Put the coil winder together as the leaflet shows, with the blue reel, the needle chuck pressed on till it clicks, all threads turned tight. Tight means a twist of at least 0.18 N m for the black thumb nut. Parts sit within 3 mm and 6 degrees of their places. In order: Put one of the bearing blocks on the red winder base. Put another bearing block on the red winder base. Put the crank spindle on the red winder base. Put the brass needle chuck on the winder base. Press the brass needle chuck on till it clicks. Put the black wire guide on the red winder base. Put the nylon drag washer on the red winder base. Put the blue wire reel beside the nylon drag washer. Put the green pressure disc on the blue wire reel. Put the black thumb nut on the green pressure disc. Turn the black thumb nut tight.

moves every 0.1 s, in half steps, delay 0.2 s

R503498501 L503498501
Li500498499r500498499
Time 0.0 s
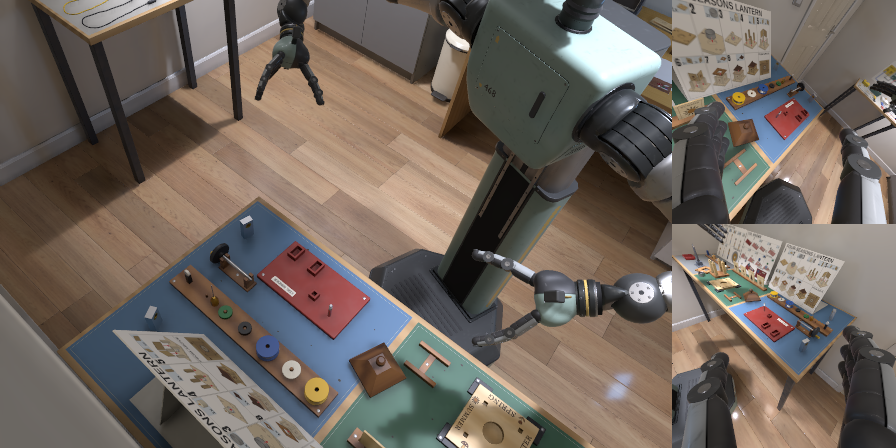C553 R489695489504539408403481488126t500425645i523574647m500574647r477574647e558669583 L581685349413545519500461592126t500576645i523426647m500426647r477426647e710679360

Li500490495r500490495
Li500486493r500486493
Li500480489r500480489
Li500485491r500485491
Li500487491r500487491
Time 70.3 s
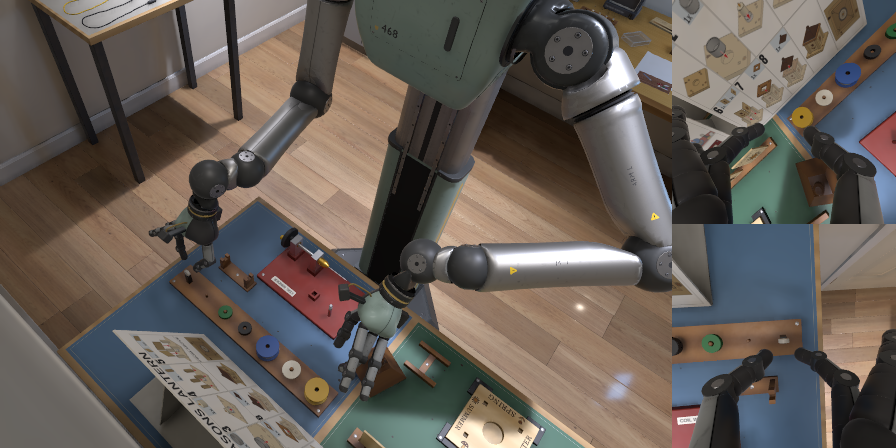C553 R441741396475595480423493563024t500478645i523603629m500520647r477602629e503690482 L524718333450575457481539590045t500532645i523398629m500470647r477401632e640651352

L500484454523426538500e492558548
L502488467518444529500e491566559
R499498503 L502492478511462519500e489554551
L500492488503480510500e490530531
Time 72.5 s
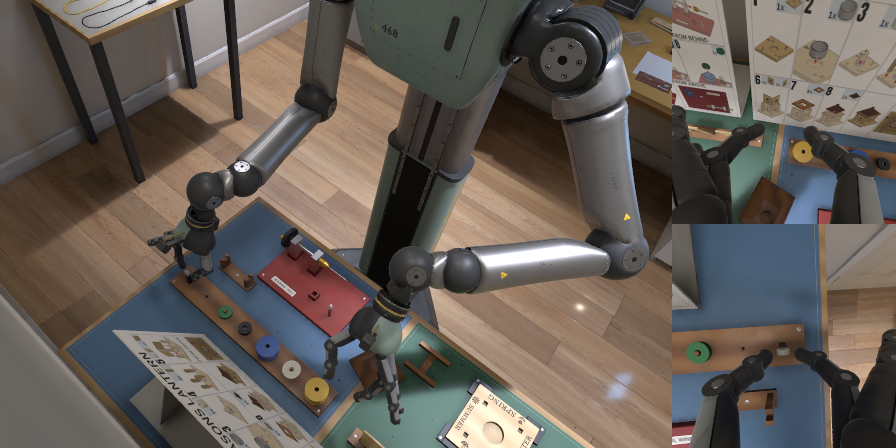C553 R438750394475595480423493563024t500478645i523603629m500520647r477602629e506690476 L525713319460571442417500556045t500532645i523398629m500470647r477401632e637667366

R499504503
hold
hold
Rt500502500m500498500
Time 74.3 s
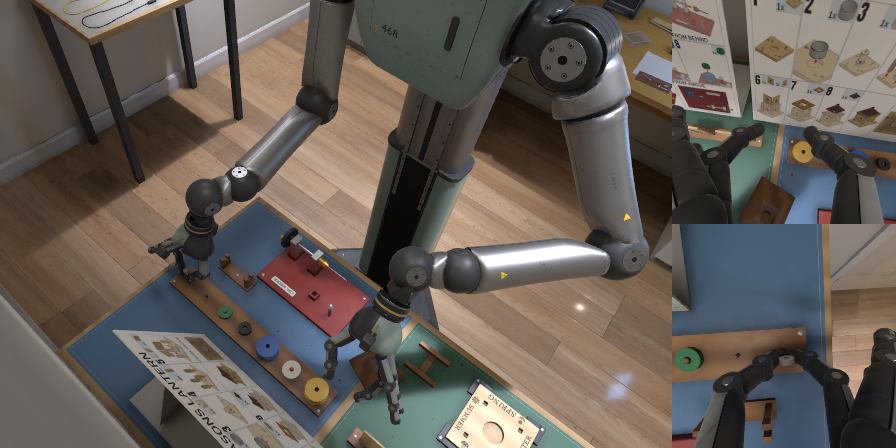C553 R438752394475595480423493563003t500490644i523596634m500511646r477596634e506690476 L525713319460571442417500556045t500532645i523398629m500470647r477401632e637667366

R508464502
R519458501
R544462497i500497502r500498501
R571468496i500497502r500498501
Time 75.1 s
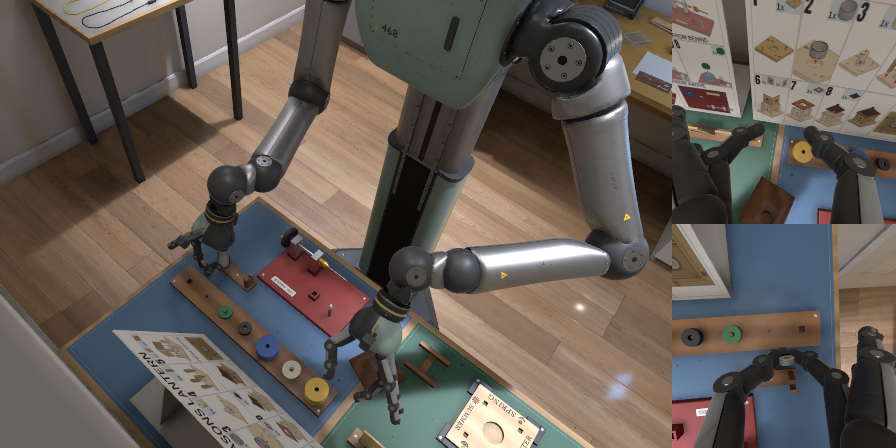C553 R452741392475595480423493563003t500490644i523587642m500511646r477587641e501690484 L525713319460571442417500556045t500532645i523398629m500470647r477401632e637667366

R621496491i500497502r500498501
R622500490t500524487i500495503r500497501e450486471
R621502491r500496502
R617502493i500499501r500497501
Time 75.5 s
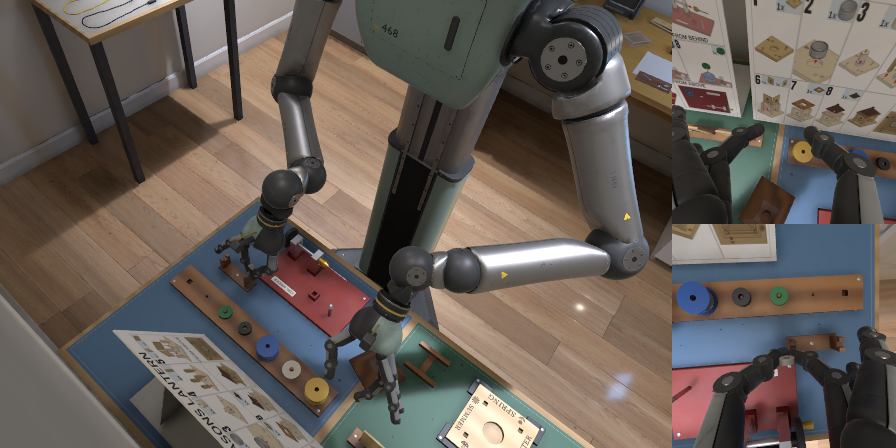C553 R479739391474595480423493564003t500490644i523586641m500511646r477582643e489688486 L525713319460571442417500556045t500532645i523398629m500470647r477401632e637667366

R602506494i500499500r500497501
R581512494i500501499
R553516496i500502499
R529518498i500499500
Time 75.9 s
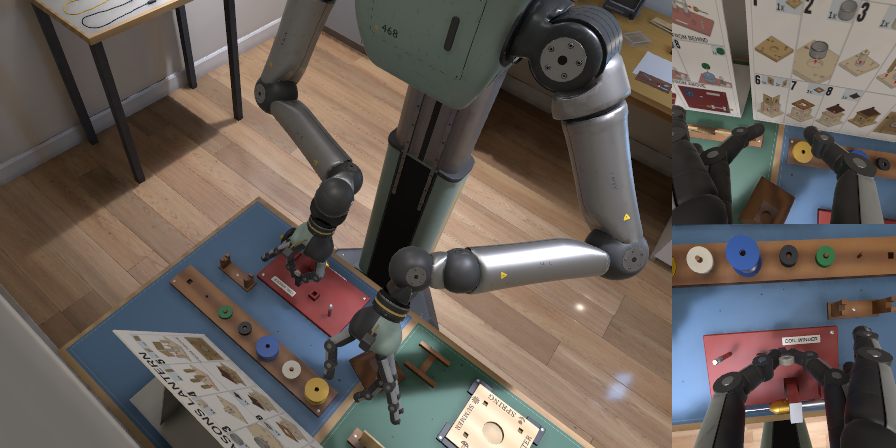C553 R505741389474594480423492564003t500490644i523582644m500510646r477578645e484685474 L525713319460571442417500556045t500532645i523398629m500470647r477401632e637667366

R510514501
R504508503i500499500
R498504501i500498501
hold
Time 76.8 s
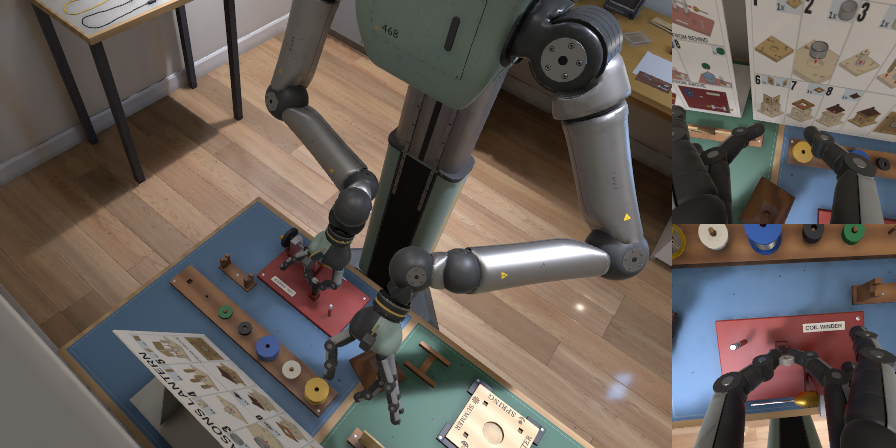C553 R511746388475595480423493563003t500490644i523579645m500510646r477577645e489687474 L525713319460571442417500556045t500532645i523398629m500470647r477401632e637667366

R503502501505502504500
R504504498509504509500
R500502496508504510500
R501502497506502506500
R501502502
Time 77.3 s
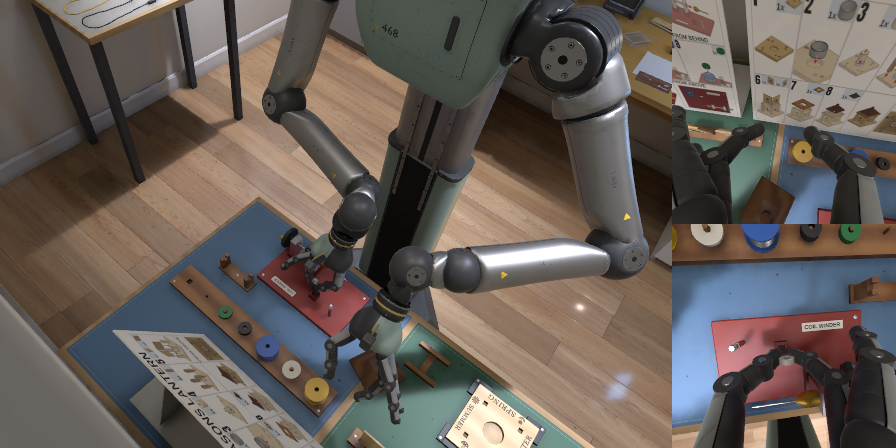C553 R511746387470594485425486565003t500490644i523579645m500510646r477577645e487685467 L525713319460571442417500556045t500532645i523398629m500470647r477401632e637667366

R500500504
hold
hold
hold
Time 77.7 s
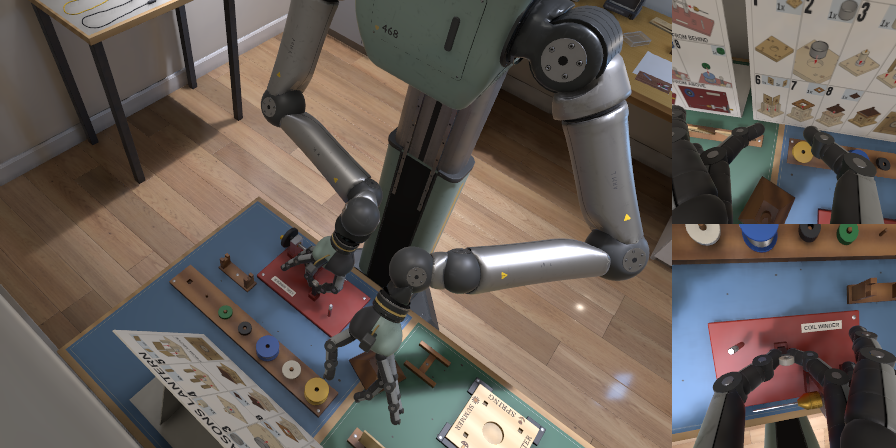C553 R511747387469594486425485565003t500490644i523579645m500510646r477577645e487684466 L525713319460571442417500556045t500532645i523398629m500470647r477401632e637667366

hold
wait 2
R501498502498500501500
R501500502
R499502503
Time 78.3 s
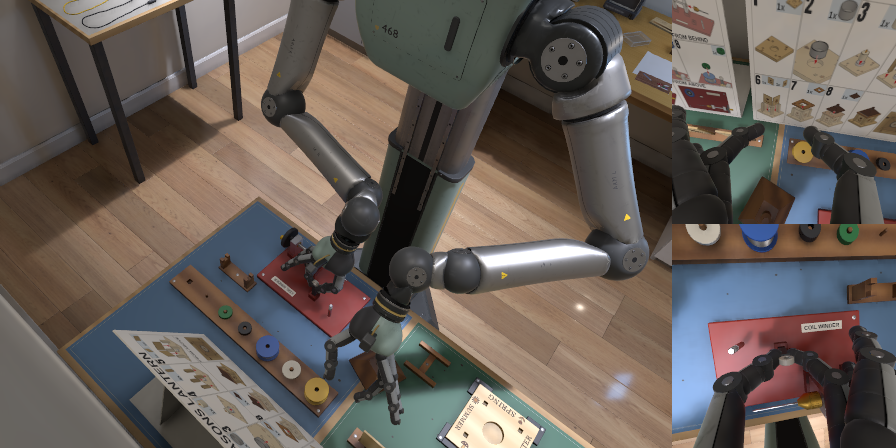C553 R511747387469594486425485565003t500490644i523579645m500510646r477577645e487684466 L525713319460571442417500556045t500532645i523398629m500470647r477401632e637667366

R499504503
R501508502
R501512502
R499514503
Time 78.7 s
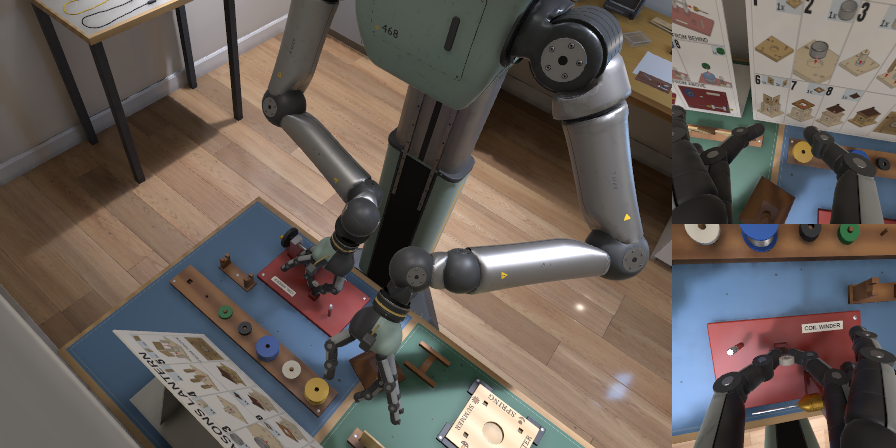C553 R511748387468594486425485565003t500490644i523579645m500510646r477577645e488685466 L525713319460571442417500556045t500532645i523398629m500470647r477401632e637667366

R499514503m500461473
hold
hold
R499500503
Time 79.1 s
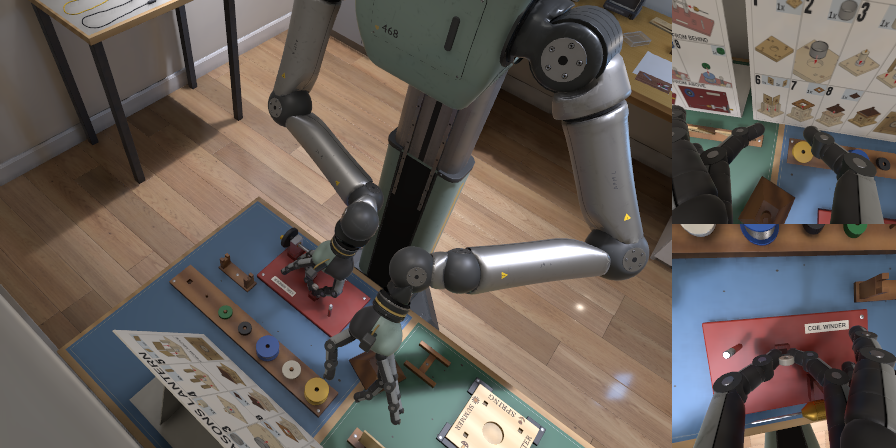C553 R511751387468594486425485565003t500490644i523579645m500511646r477577645e491686468 L525713319460571442417500556045t500532645i523398629m500470647r477401632e637667366

hold
Rt500518491m500469482 L499500503t500502500m500499500
Rt500506497m500488495 L493506508503496501500t500503500m500497500
Rt500499500m500500501 L485516515509488500500e470532523
Rm500501500 L473532526515478499500e442556543
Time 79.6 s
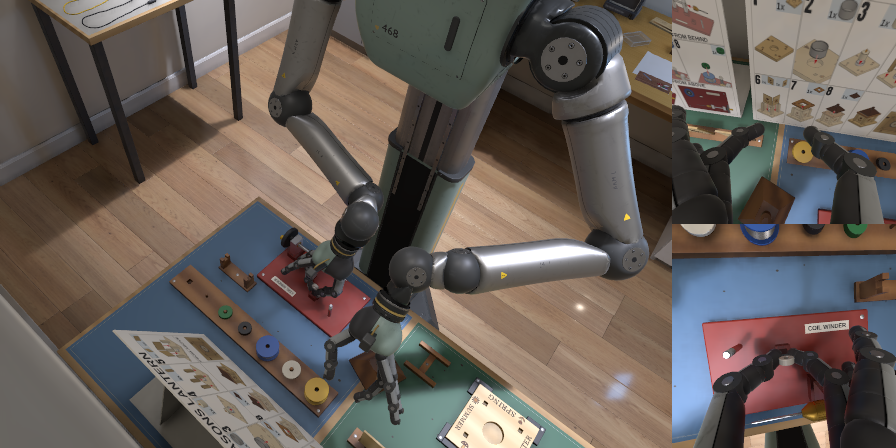C553 R511751387468594486425485565004t500489644i523579645m500511646r477577645e491686468 L525714320461571442417499556046t500533645i523398629m500469647r477401632e636668367

Rt500499500 L460548540523468496500e419564551
Rt500499500m500500499 L450560550527460495500e395556541
Rt500497500m500502499 L444566556528454494500e385538527
Rt500492500i500508496m500506499r500508496 L441574559530450493500e379524516
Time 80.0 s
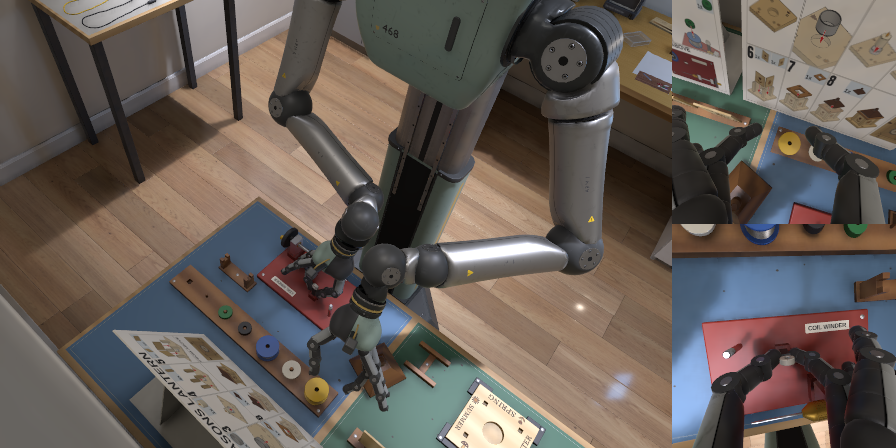C553 R511751387468594486425484565008t500488644i523579645m500513647r477577645e491686468 L519723325472580446408494539050t500534645i523398629m500467647r477401632e626677374

R501498502t500489500i500514492m500508500r500514492 L441572555526448490500
R502492504t500493500i500514492m500505500r500514492 L449564548522452490500
R505484504i500511492r500513492 L456552545519460492500
R507470505i500509493r500510493 L471536534512472493500
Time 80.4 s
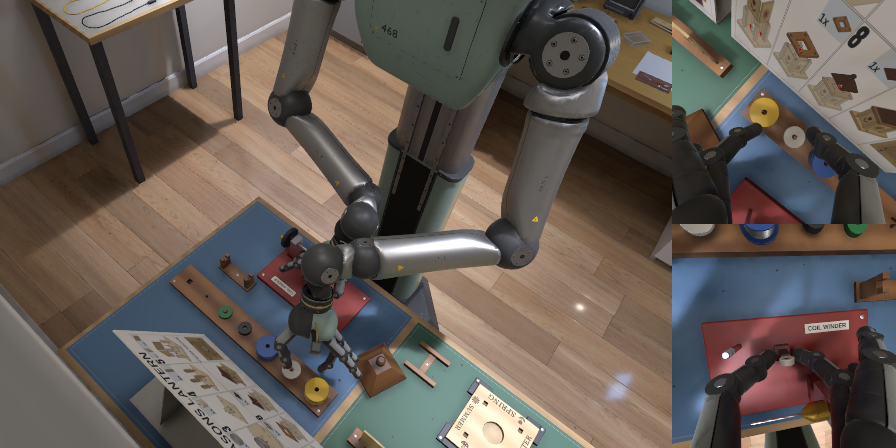C553 R511751387468594486425485565021t500480645i523588640m500519646r477586641e491686468 L506739337495591458400495501050t500534645i523398629m500467647r477401632e600683379

R510460506i500508494r500508494 L482522521507484496500
R506468506i500507494r500507495 L493508508502492499500
Rr500505496
R501496502i500502498
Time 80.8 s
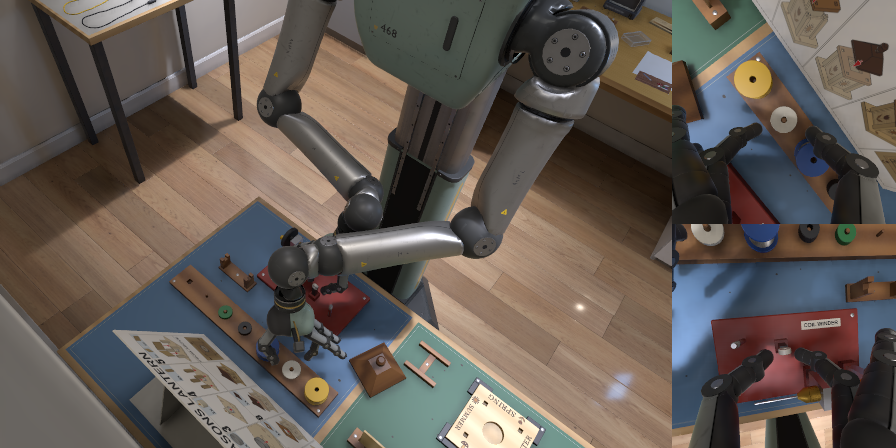C553 R512745388468594485425485565023t500478645i523600631m500520646r477598633e486683464 L501747343506594466402500482050t500534645i523398629m500467647r477401632e584683384

Ri500504497
Rr500502498
Ri500502498r500503498
hold
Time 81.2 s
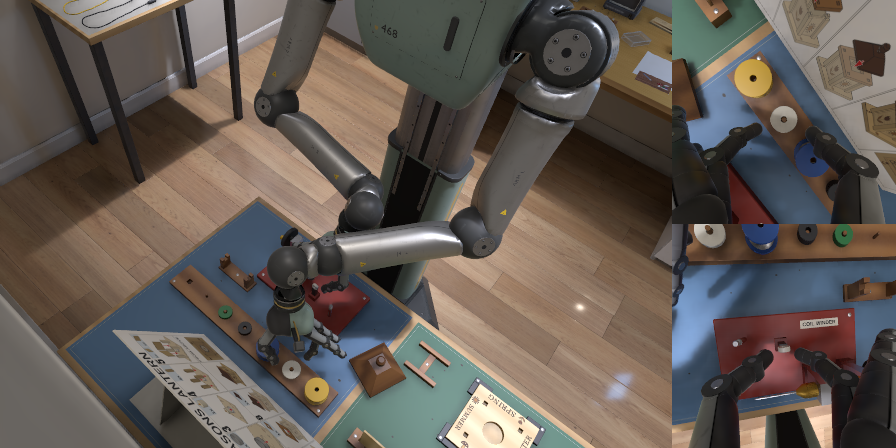C553 R513744388468594486425485565023t500478645i523601630m500520646r477599632e484683463 L501747343506594466402500481050t500534645i523398629m500467647r477401632e584683384

Rr500503497
R503498501 L501500502
L503500501
hold
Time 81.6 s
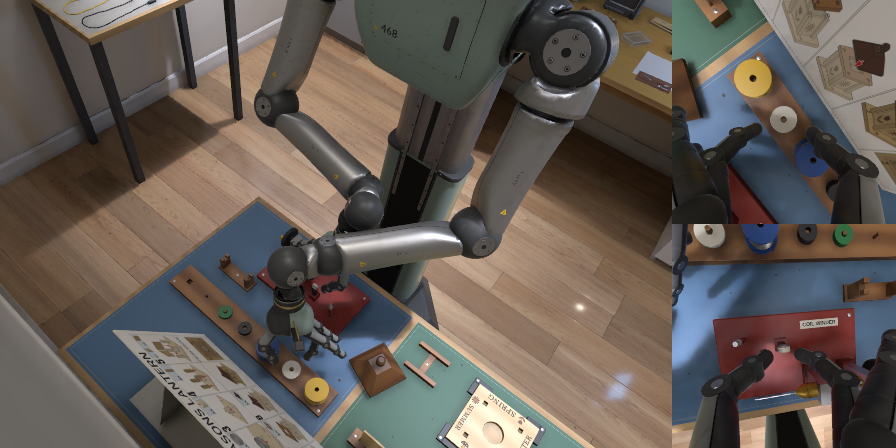C553 R512744388468594486425485565023t500478645i523602629m500520646r477602630e484683463 L501747343506594466402500481050t500534645i523398629m500467647r477401632e584683384

hold
hold
R498488505497500499500
R496478509496502500500
R496474509
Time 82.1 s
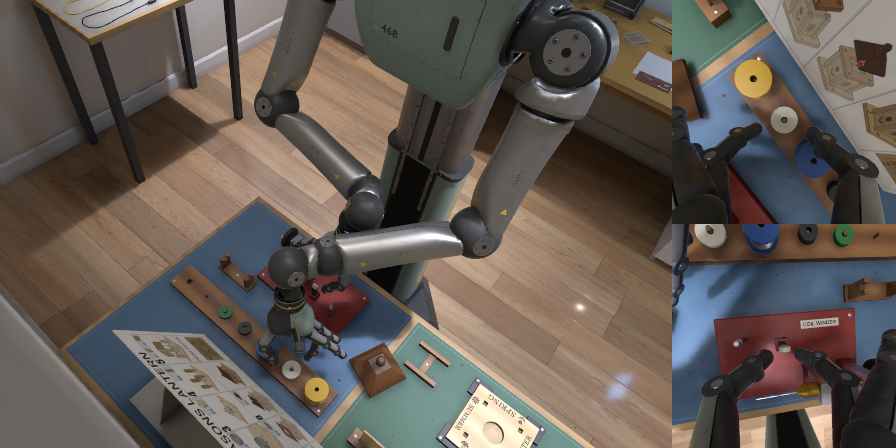C553 R513744388468594486425485565023t500478645i523602629m500520646r477602629e483682463 L501747343506594466402500481050t500534645i523398629m500467647r477401632e584683384

R490474510496500502500
R462470518493500504500
R435466527489500506500
R412468535488500507500
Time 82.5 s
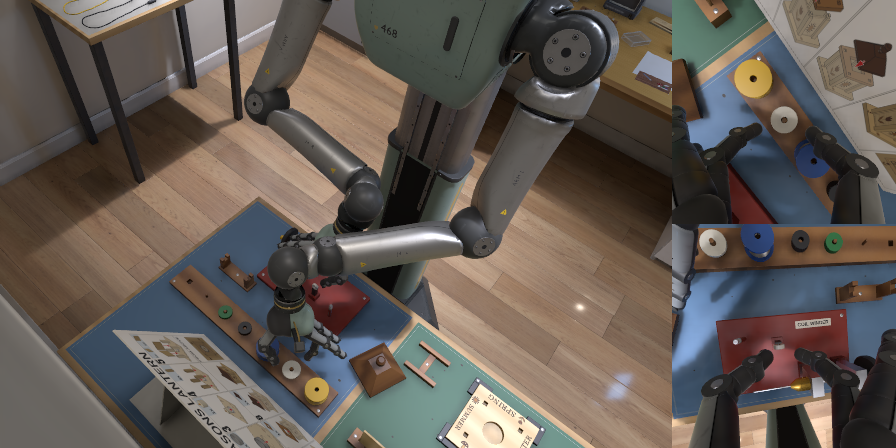C553 R511739389468593483426486566023t500478645i523602629m500520646r477602629e478680462 L501747343506594466402500481050t500534645i523398629m500467647r477401632e584683384

R397470541486502508500
R394472540484502509500
R399474537484502509500
R409476534486502508500
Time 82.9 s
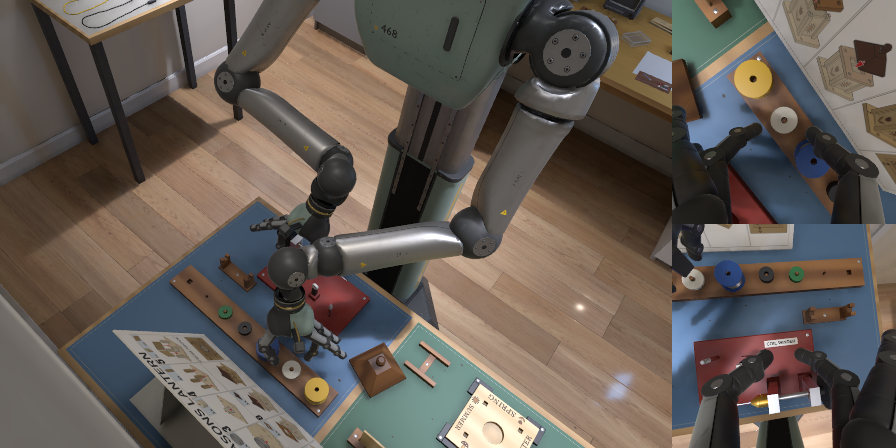C553 R492732396463590475427489567023t500478645i523602629m500520646r477602629e460673471 L501747343506594466402500481050t500534645i523398629m500467647r477401632e584683384

R422478529487500505500
R431480524488500507500
R431482524489502508500e558526614
R432482521489502506500e569520617
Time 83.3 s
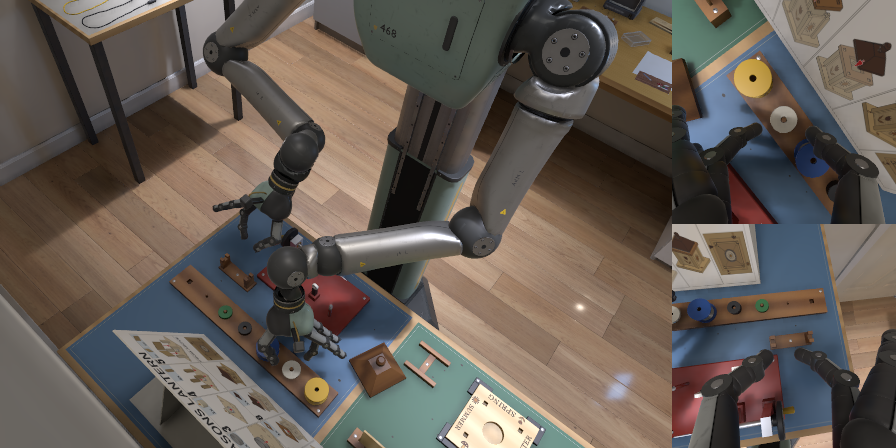C553 R470726404459584465428493569023t500478645i523602629m500520646r477602629e458672498 L501747343506594466402500481050t500534645i523398629m500467647r477401632e584683384

R432482526489500506500e564508609
R429482525488500507500e564504593
R428480526488500507500e571504575
R427480529487502505500e564502559
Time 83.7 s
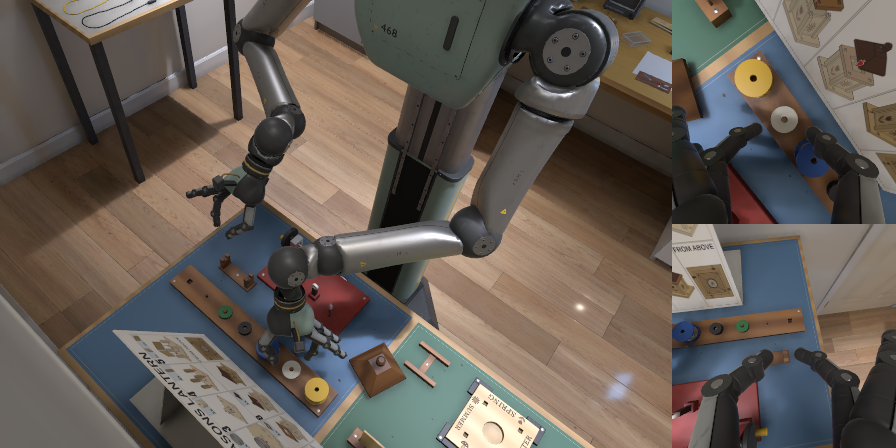C553 R457722408456580460428495569023t500478645i523602629m500520646r477602629e468675516 L501747343506594466402500481050t500534645i523398629m500467647r477401632e584683384

R424480528485502506500e546494546
R424480528488500507500e524490535
R442484523491500505500e507490521
R465490515495500503500
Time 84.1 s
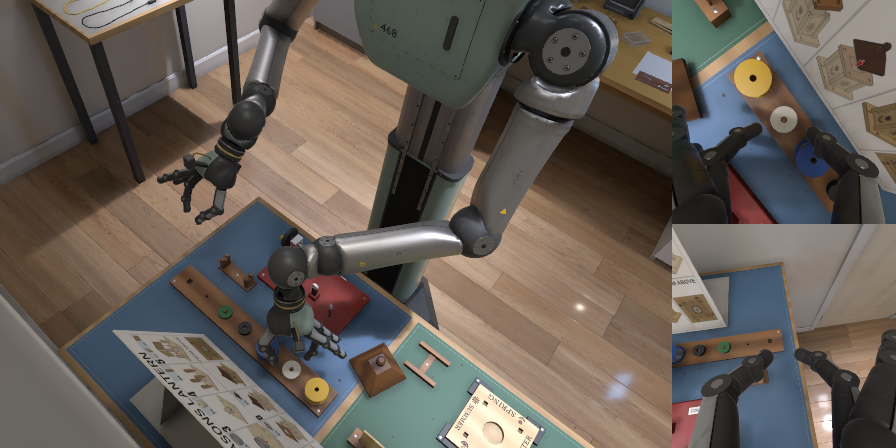C553 R438718414452573452429499570024t500478645i523602629m500520646r477602629e482674532 L501747343506594466402500481050t500534645i523398629m500467647r477401632e584683384

R485494506496500502500
R498496501
hold
hold
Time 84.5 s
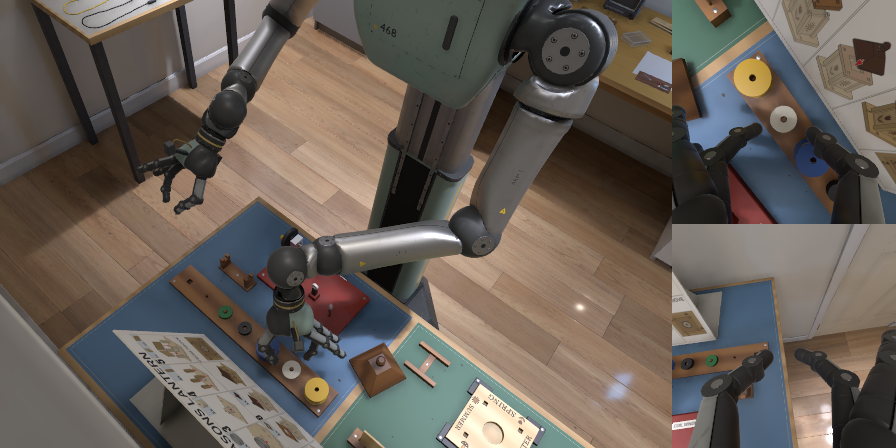C553 R430716417451571449429501570024t500478645i523602629m500520646r477602629e482673534 L501747343506594466402500481050t500534645i523398629m500467647r477401632e584683384

hold
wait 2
R504498498
hold
hold
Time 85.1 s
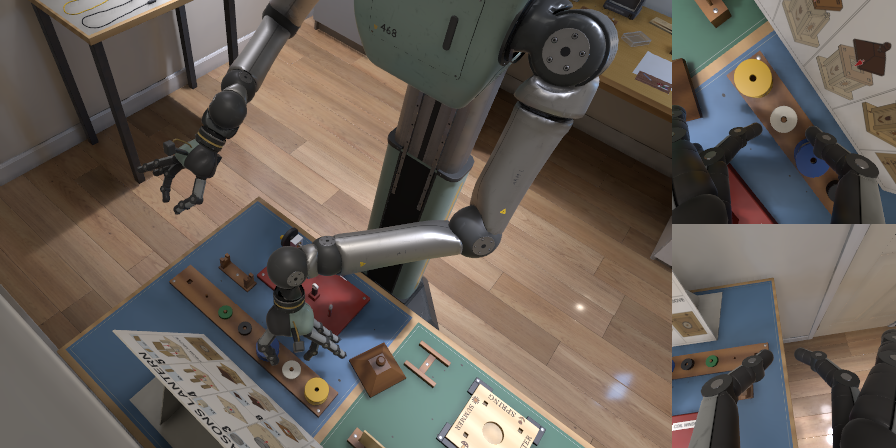C553 R431716417451571449429500570024t500478645i523602629m500520646r477602629e482673534 L501747343506594466402500481050t500534645i523398629m500467647r477401632e584683384

hold
L502504499
L504512498
L504522495
L505530493
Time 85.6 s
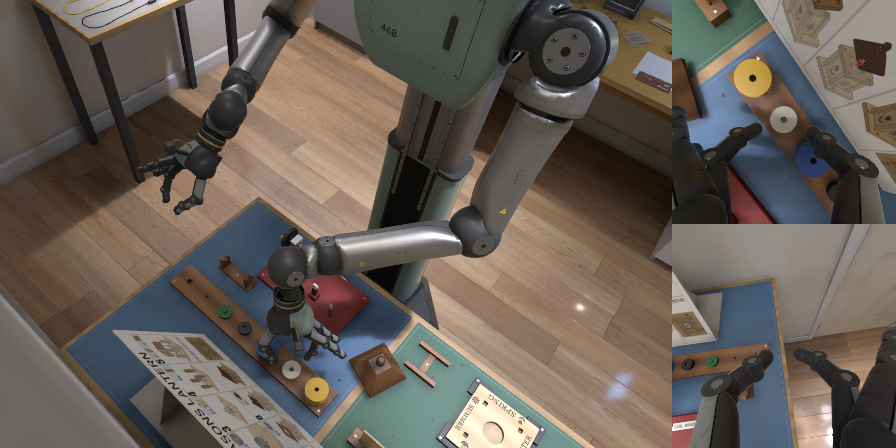C553 R431716416451571449429500570024t500478645i523602629m500520646r477602629e482673534 L501747343507594466402500481050t500534645i523398629m500467647r477401632e584683384

L504530491
L505524493e487502514
L504514495
L502508499
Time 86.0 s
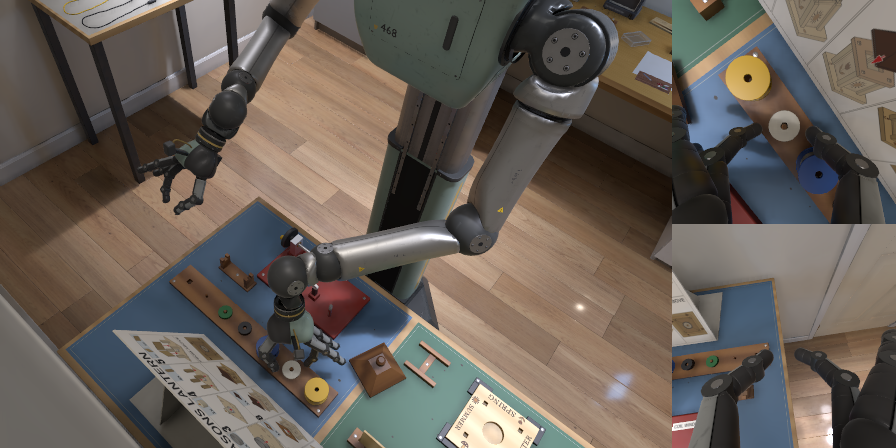C553 R431716416451571449429500570024t500478645i523602629m500520646r477602629e482673534 L501754342507594466402500481050t500534645i523398629m500467647r477401632e582684386

L501502497500500500500
L502500499
Lm500501500
hold
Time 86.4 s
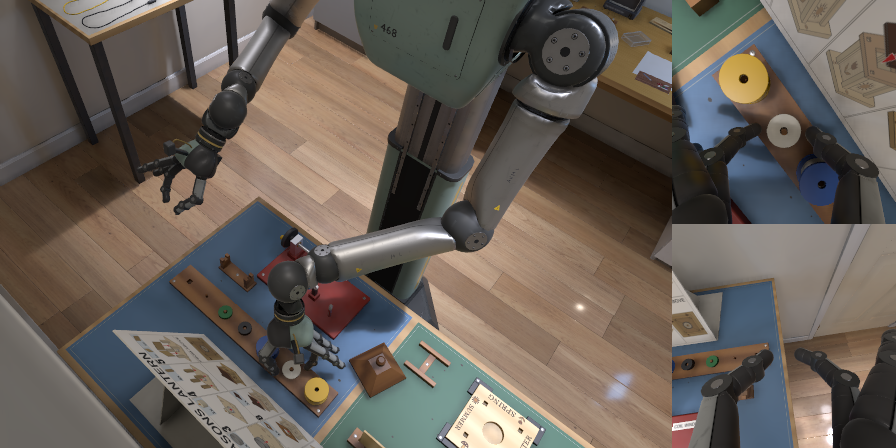C553 R431716416451570449429500570024t500478645i523602629m500520646r477602629e482673534 L501756341507594466402500481051t500534645i523398629m500466647r477401632e581684387

Rm500501500
Rt500492503m500508502
Rt500478506m500525505
Rt500457504m500542503
Rt500456499m500542499 Lm500502500
Rt500463495m500532495
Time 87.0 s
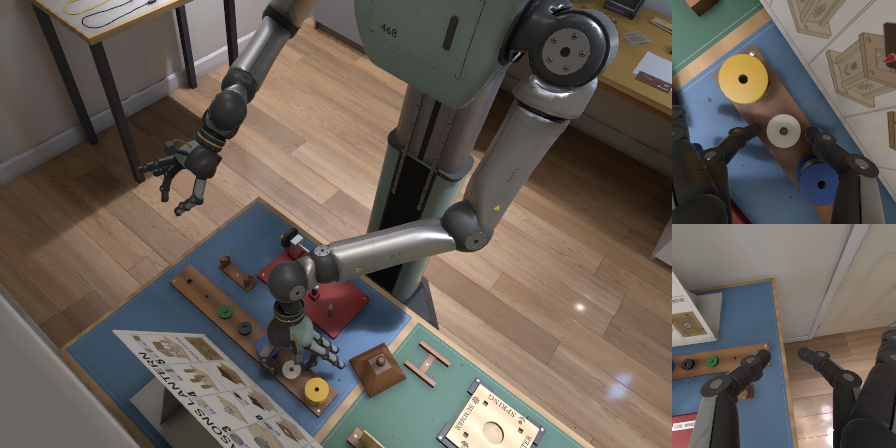C553 R431716416451570449429500570038t500472647i523602629m500528649r477602629e482673534 L501756341507594466402500481050t500534645i523398629m500466647r477401632e581684387

Rt500479495
Rt500489496
Lm500501499
Lt500499500m500503499r500496497
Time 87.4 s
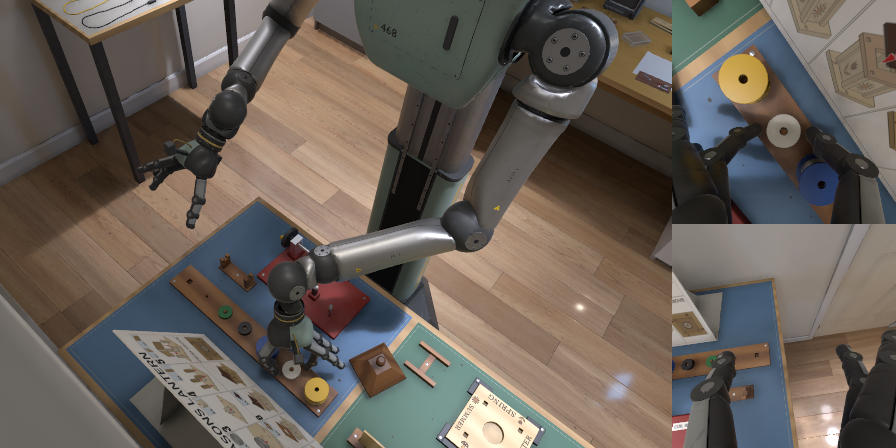C553 R431716416451570449429500570124t500429647i523602629m500571648r477602629e482673534 L501756341507594466402500481050t500534645i523398629m500467647r477401632e581684387

Lt500495500m500505500
hold
L504500500m500504500
Lt500495500m500505500
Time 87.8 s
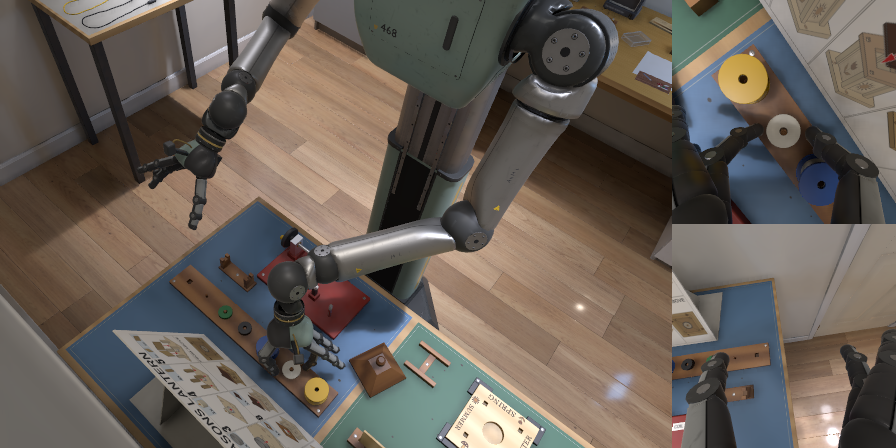C553 R431716416451571449429500570126t500425645i523602629m500573647r477602629e482673534 L501756341506594466402500481045t500533645i523398629m500470646r477398630e581684387

Lt500495500m500505500
hold
Lt500495500m500499500
R503498501 Lt500498500m500504499
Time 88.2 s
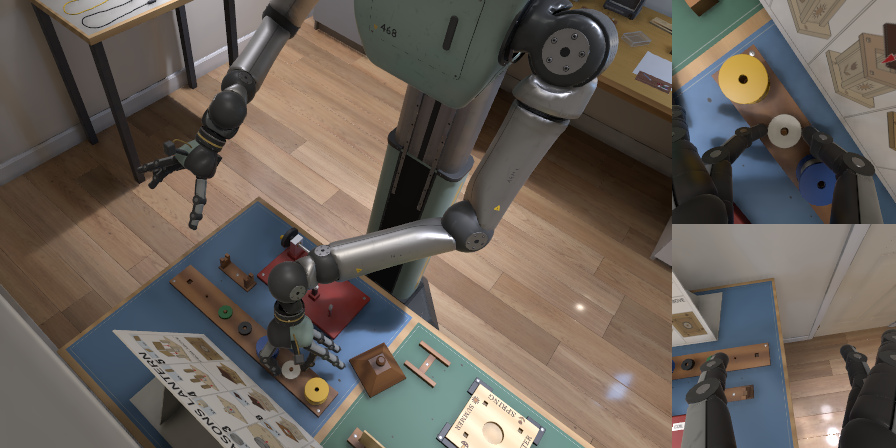C553 R431716416451570449429500570126t500424645i523602629m500573647r477602629e482673534 L501756341506594466402500481037t500529645i523398629m500474647r477397629e581684387

Lt500493498i500503503m500512497r500503503
Lt500489497i500506505m500520494r500506505
Lt500487496m500520493r500506505
Lt500487496i500506505m500520493r500506505
L503496501i500506505r500506505
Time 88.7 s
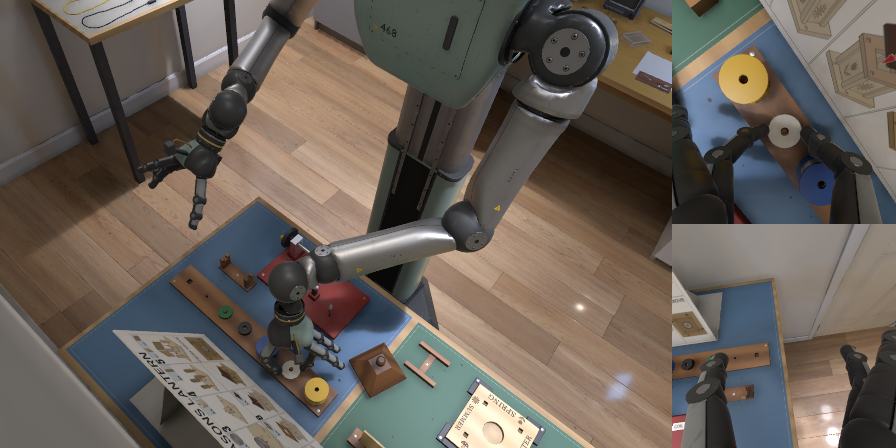C553 R431716416451571449429500570126t500424645i523602629m500573647r477602629e482673534 L501756341506594466402500481034t500528645i523400631m500476646r477400631e581684387

L503492501i500507505r500506505e493500504
L502484499t500489497i500507505m500517495r500506504e495498503
L501474502t500493498i500507504m500511497r500505503e499498498
L506464506500502500500t500494499i500507504m500509498e506500494
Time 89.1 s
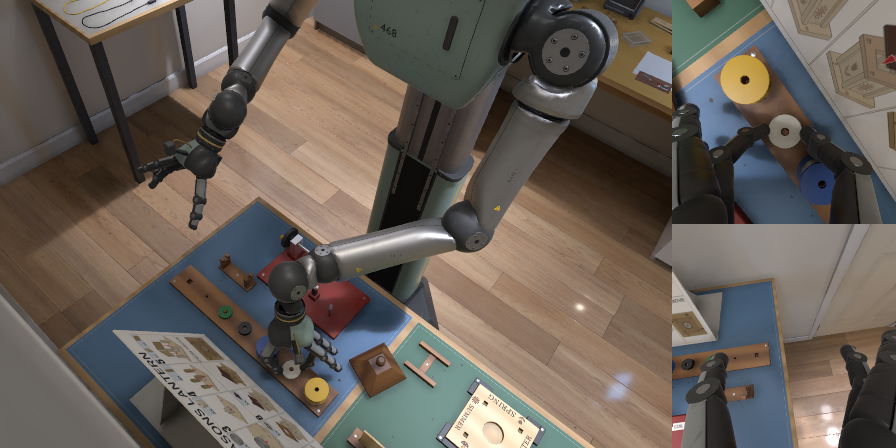C553 R431716416451571449429500570126t500424645i523602629m500573647r477602629e482673534 L501755341507594466402500481033t500527645i523407637m500477646r477407637e581684388

L512460514500504500500r500504502e516502491
L522462531500510500500i500506503m500510497r500504502
L533468552500518500500t500492498m500512496r500505503
L547474574500522500500t500490498i500505502m500514496r500505503
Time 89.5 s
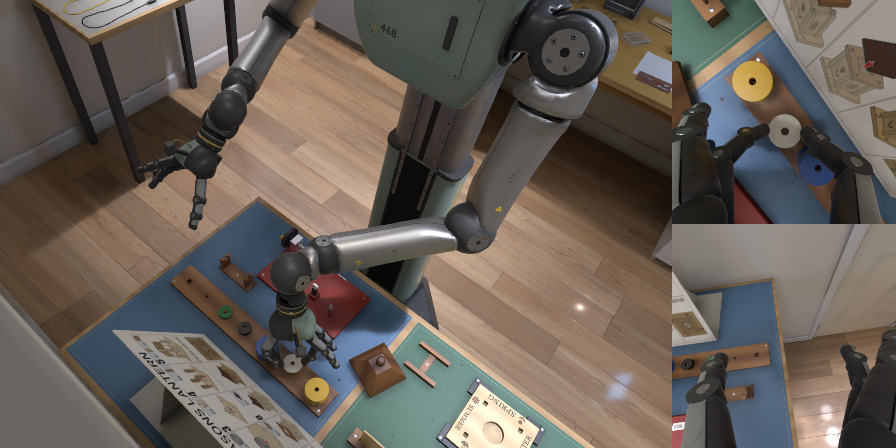C553 R431716416451571449429500570126t500424645i523602629m500573647r477602629e482673534 L503747343505594466401500484034t500528645i523415642m500476647r477413641e585684386

L556480590500526500500t500489497i500504502m500516495r500505502
L559488591502528499500t500487496m500518494r500503501
L553492585502526499500t500486496m500520493
L541496567500520500500r500502501
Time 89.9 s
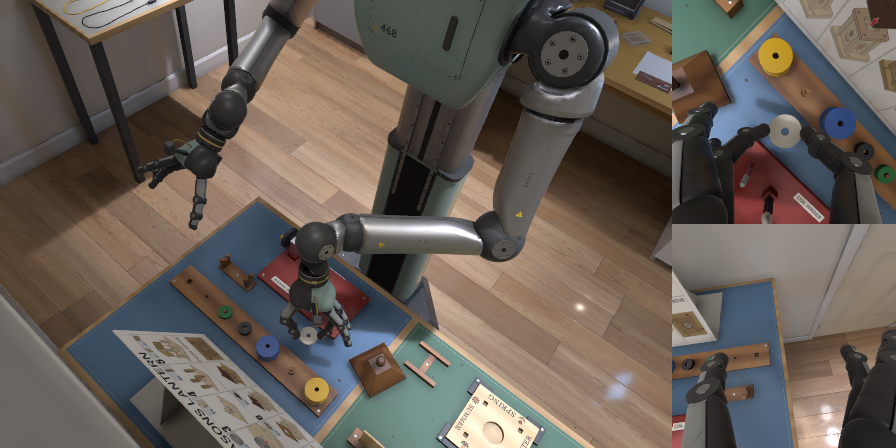C553 R431716416451570449429500570126t500424645i523602629m500573647r477602629e482673534 L513742360499594466400500502034t500528645i523421644m500476646r477419644e602685382

L529502545500514500500t500487496
L516506525
L508506511502502499500t500491498i500501500m500514496r500502501
Lt500495499m500509498
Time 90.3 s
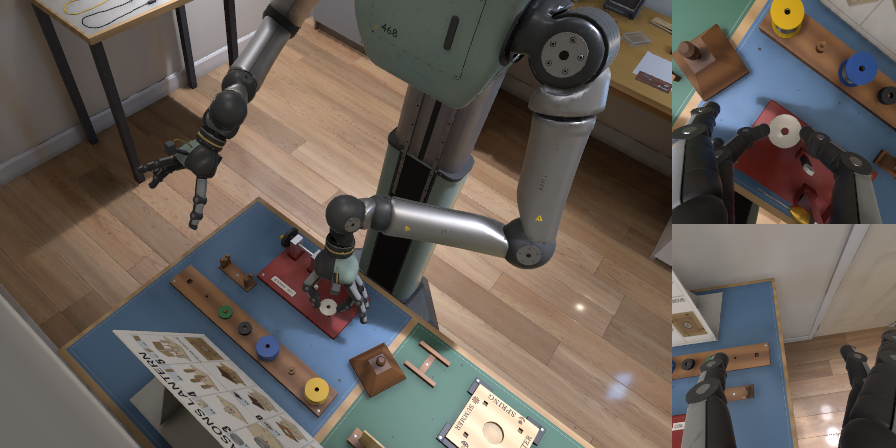C553 R431716416451570449429500570126t500424645i523602629m500573647r477602629e482673534 L520742372495594466401500515033t500527645i523422645m500476646r477421645e609683379

Li500499500r500500499
Li500498499r500499499
Li500498499r500498499
hold
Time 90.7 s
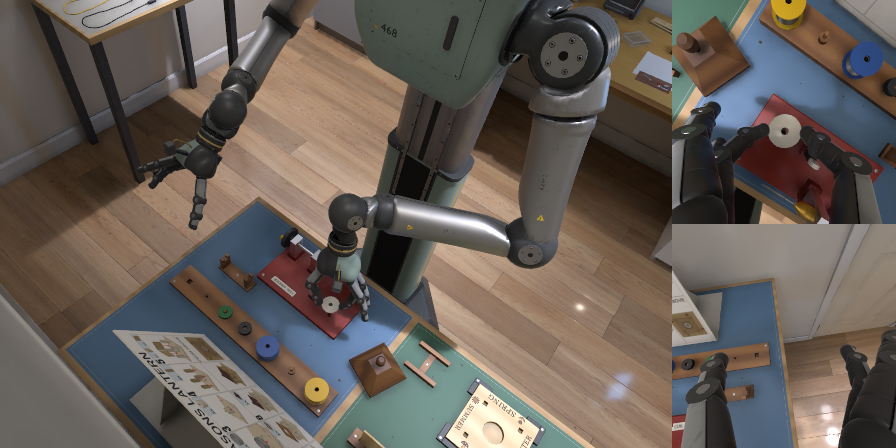C553 R431716416451571449429500570126t500424645i523602629m500573647r477602629e482673534 L521743374495594467401500516034t500528645i523421645m500476647r477421644e609683380

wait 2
Rt500504500m500496500 L503504505
Rt500507500m500493500 L505508509499500498500
Rt500510500m500490500 L504512507
Rt500511500m500490500 L504516503
Rt500510500m500490500 L504522503
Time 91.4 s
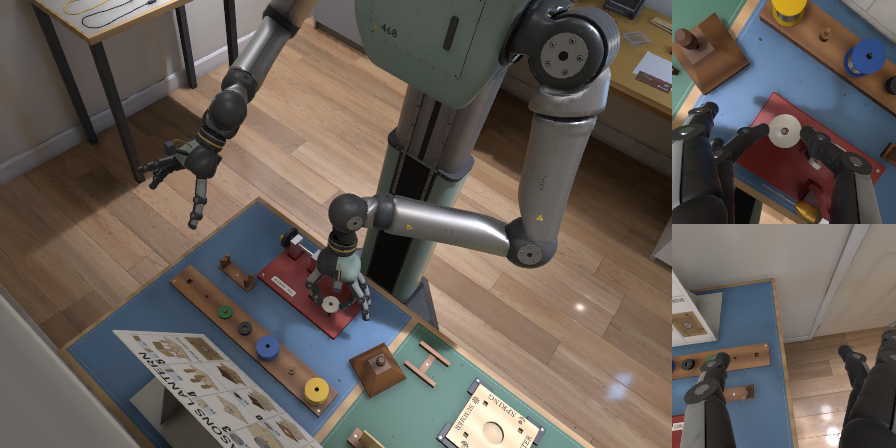C553 R431716416451571449429500570124t500428645i523602629m500570647r477602629e482673534 L521744375495594467401501516034t500528645i523421644m500476647r477421644e609683380

Rt500508500m500489500 L503528501
Rt500506500m500489500 L503536501
Rt500506500m500489500 L503540501
Rt500506499m500489497 L503532501
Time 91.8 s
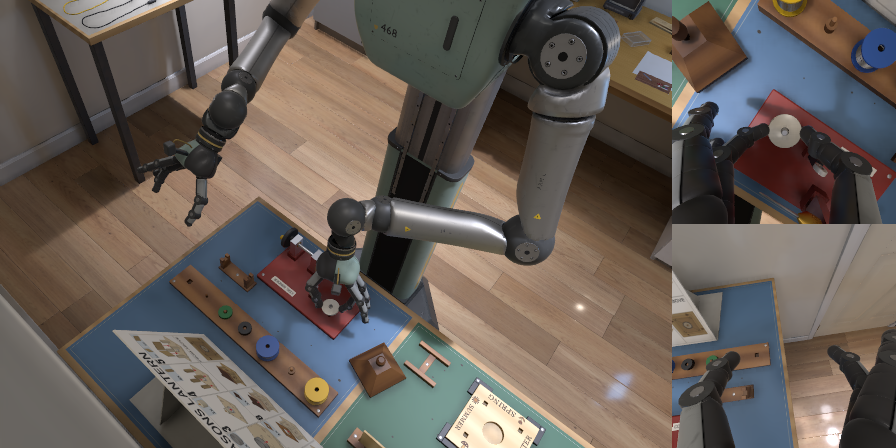C553 R431716416451571449429500570100t500439645i523602629m500557647r477602629e482673534 L521749375496594466401501516034t500528645i523421644m500476647r477421644e609685383

Rt500507499m500488493 L502518499
Rt500508500m500489489 L501508502
Rt500509499m500490486
Rt500509496m500491490 Lt500493498m500512496
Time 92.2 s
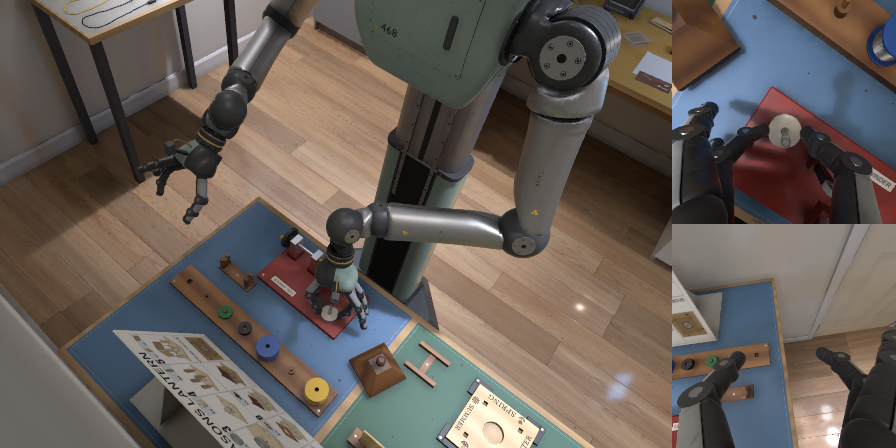C553 R431716416451570449429500570075t500447645i523602629m500540642r477602629e482673534 L521756375496594466401501516034t500527645i523421644m500476647r477421644e609687388

Rt500510493m500496495 Lt500492498i500501500m500515495r500501500
Rt500509490m500497498 Lt500491498i500501501m500517495
Rt500509488m500498500 Lt500490497m500518494r500501501
Rt500510490 Lt500488497m500520493
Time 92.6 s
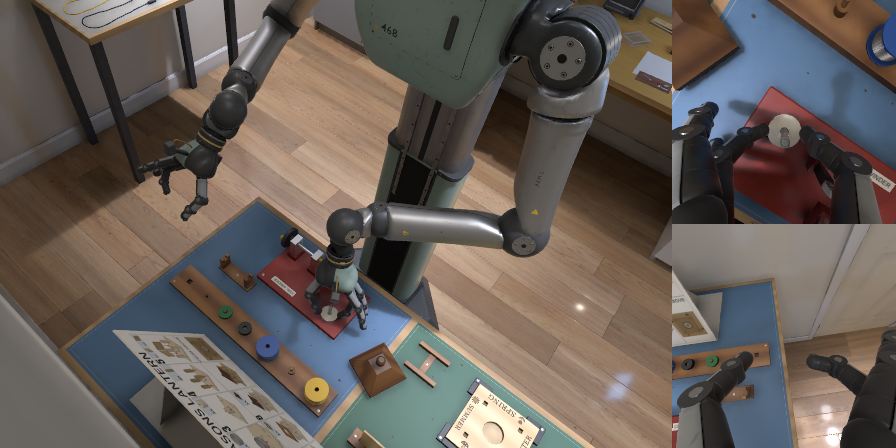C553 R431716416451571449429500570055t500458641i523602629m500531631r477602629e482673533 L521756375495594466401501516034t500527644i523421644m500476647r477421644e609687388

Rt500506499i500499501m500495499r500499501 Li500501500m500521493
Rt500505502i500495504m500487495r500495504
Rt500496503i500501500m500501500r500501500 Lm500520493r500501500
Rt500499497m500504501 Lt500494499m500510498
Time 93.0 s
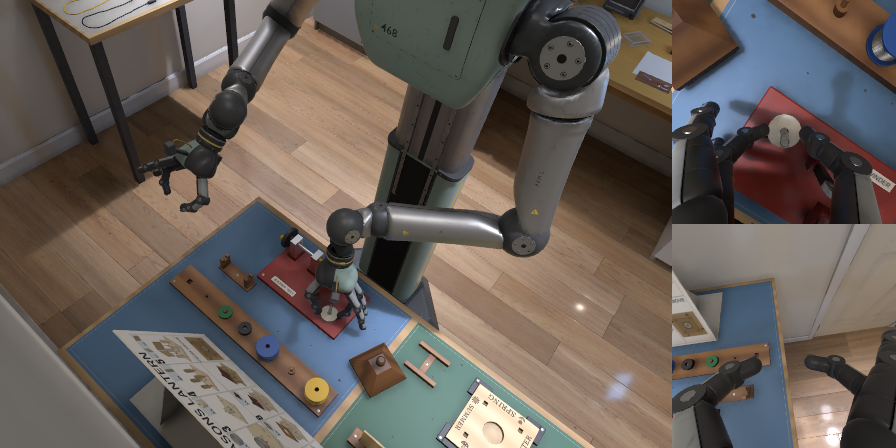C553 R431716416451570449429500570043t500468630i523602629m500528631r477602629e482673533 L521756375495594466401501516033t500527644i523422645m500476647r477421645e609687388

Rt500501496 Lt500501500m500500501r500499500
Rr500501499 Lm500499500r500499500
Lt500501500
Lt500501500m500499500
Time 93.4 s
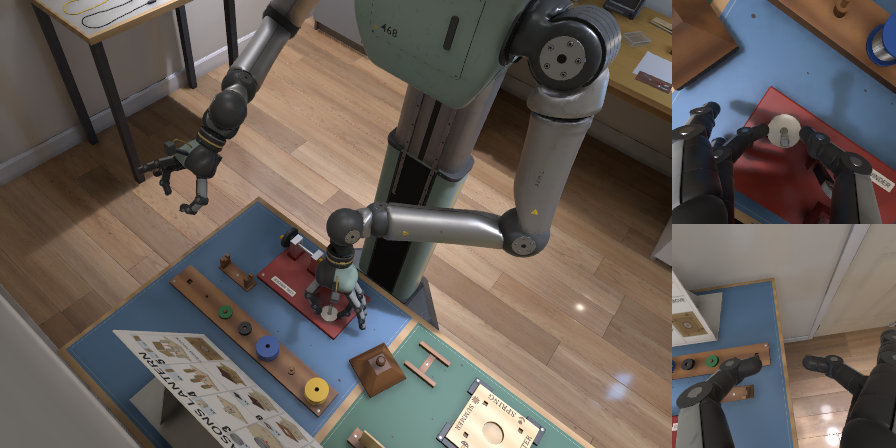C553 R431716416451570449429500570042t500468630i523602629m500528630r477602629e482673533 L521756375495594466401501516035t500528645i523422645m500475647r477421645e609687388

Lt500502500m500499500
Lt500506500i500496499m500494500r500497498
Lt500512500i500486493m500489499r500488493
Lt500515500i500484491m500486499r500486492
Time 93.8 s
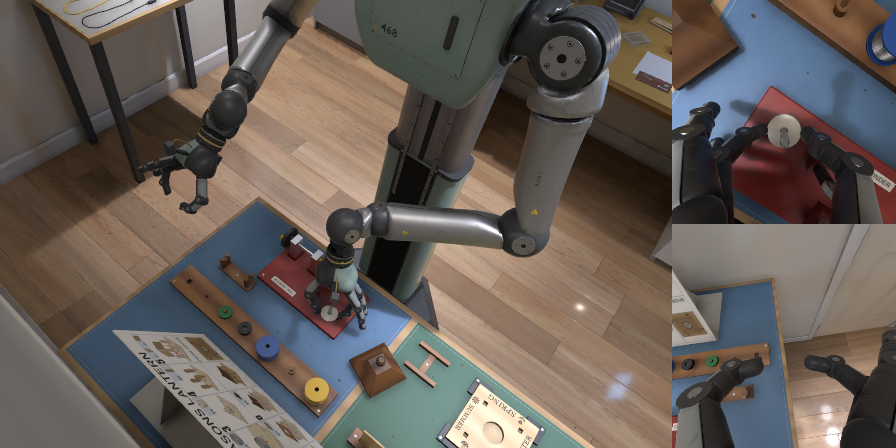C553 R431716416451571449429500570041t500469629i523602629m500529630r477602629e482673533 L521756375496594466401501516038t500529644i523421645m500473647r477421645e609687388

Lt500515500i500484489m500487499r500485490
Lt500513500i500489492m500496500r500487491
Li500491493m500501501r500490492
L503496501t500506501m500504501
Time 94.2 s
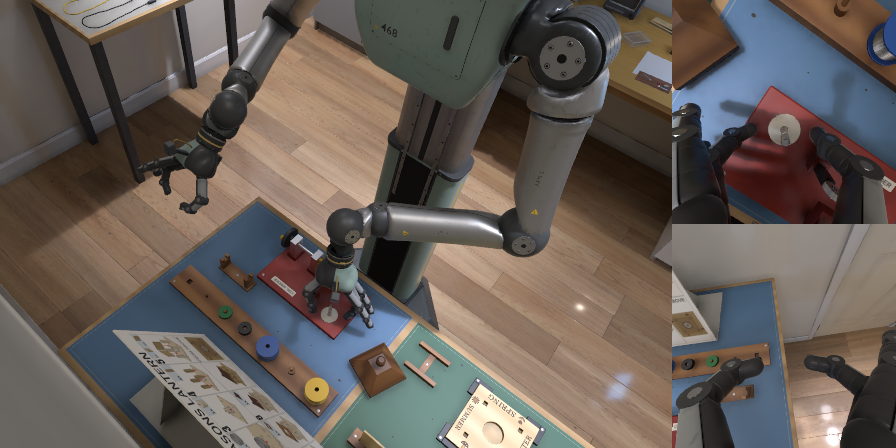C553 R431716416451570449429500570041t500469629i523602629m500529630r477602629e482673533 L521756375495594466401501516063t500541644i523405635m500460646r477406636e609687388

L504490503t500502501r500498498
L503476505t500496501i500499499m500502500r500497497
L503462510i500499499
L499456507499504503500t500495500
